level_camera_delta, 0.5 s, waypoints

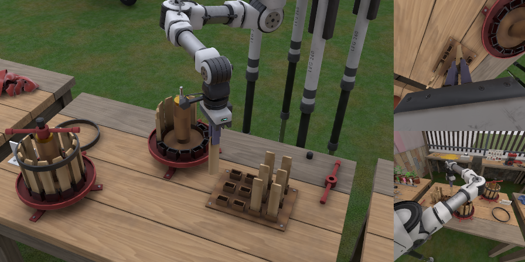R 45 784 958, 0 100 0, -39 0 92, 8. Base. Camera 1016, 0 62 78, 100 1 0

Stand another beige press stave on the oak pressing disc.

R418488575501395500492 B500500500
